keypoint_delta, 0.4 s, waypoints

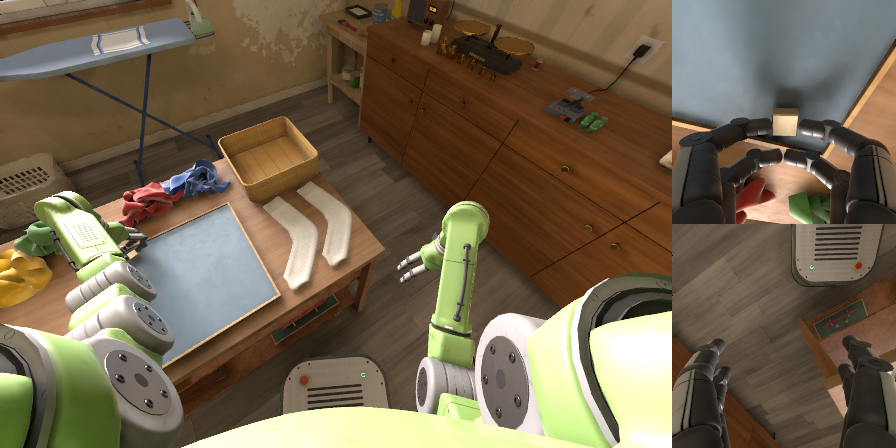R 261 671 277, 0 100 0, -100 0 -8, 126, tips 18 -74 147, 18 74 147, -18 74 147, -18 -74 147. L -657 724 368, -11 99 9, -64 0 -76, 24, tips 18 21 131, 18 -19 131, -18 -9 131, -18 8 130. Base. Camera 743, 0 84 55, 100 0 0

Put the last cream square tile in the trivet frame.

R500500500500500500500500500 L500500500512500515488500485t500493499i500506498m500506498r500495498 B500500500
